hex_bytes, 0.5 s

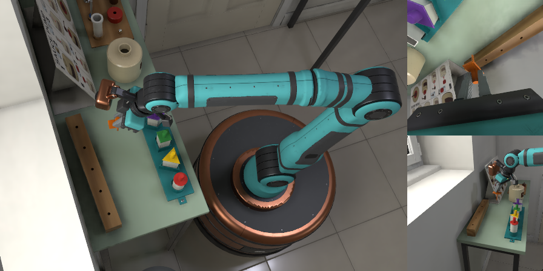R -45 1217 535, -47 88 2, -7 -1 -100, 14. Camera 1401, 15 91 38, 99 -16 0

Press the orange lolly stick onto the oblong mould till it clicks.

A9E2F26CE78080C709F07
